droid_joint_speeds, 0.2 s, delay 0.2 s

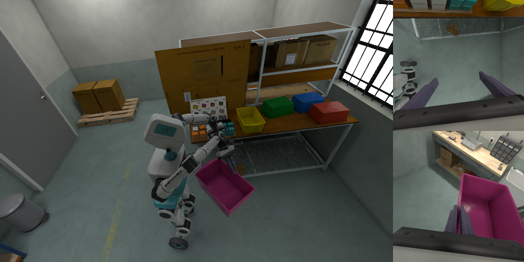R joints 138 -11 -116 69 107 -102 103, 511 -43 1219, 43 -55 -72, -69 -71 13, 9. L joints 169 -20 143 121 44 52 46, 406 341 1140, 34 0 -94, 91 23 33, 128. Torso joints 387. Base. Camera 460 -773 2202, -18 74 -64, 98 15 -9

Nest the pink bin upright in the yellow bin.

[0.01, 0.02, 0.00, 0.03, 0.00, 0.01, 0.01, 1.00, 0.01, -0.02, 0.01, 0.01, 0.00, 0.01, 0.01, 0.00, 0.000, 0.308, 0.020, 0.56]
